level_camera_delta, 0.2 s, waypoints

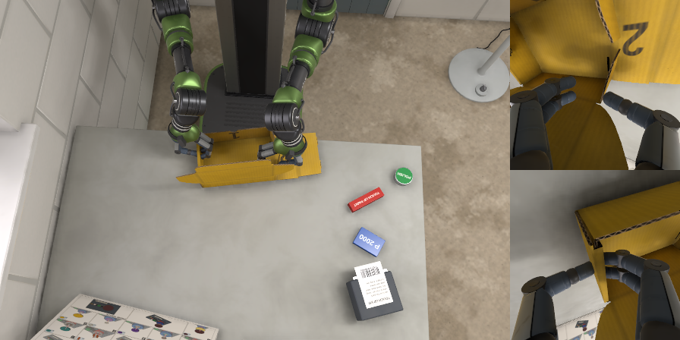R -181 1395 495, 31 89 -33, 95 -32 3, 4, tips 0 -8 126, 12 11 129, -12 14 131. L 46 1348 451, -36 92 -18, 93 34 -14, 36, tips 0 19 127, 12 -35 142, -12 -35 142. Base. Camera 1435, -1 95 31, 100 1 0

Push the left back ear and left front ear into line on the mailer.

R500507501501501500496t500513492i500487493m500483492 L540523501496500492497t500502503i500506488m500506488 B500500500
